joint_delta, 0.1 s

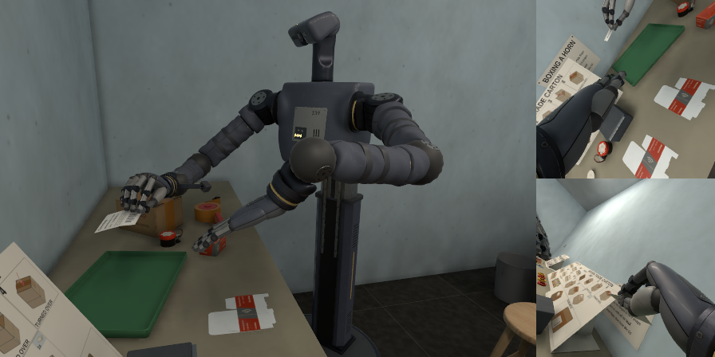R joints 40 32 -51 90 -53 -14 103, 695 -73 1051, 76 43 -48, 44 21 87, 0, tips 15 42 123, 20 53 126, 5 54 124, -12 54 121, -27 51 109. L joints 71 38 -58 61 96 -75 -51, 655 236 1017, 0 0 -100, -38 92 0, 29, tips 56 -104 74, 27 -143 97, 4 -153 102, -18 -145 98, -40 -122 85. Torso joints 751. Base. Camera 1100 634 1320, -75 -61 -25, -64 77 1

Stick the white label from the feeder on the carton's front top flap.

R500503499503502499499501t502511496i500491497m499499500r501499500l500500500 L501499500500499500501501t500500500i500500501m500500500r500500500l500500500 B500500427
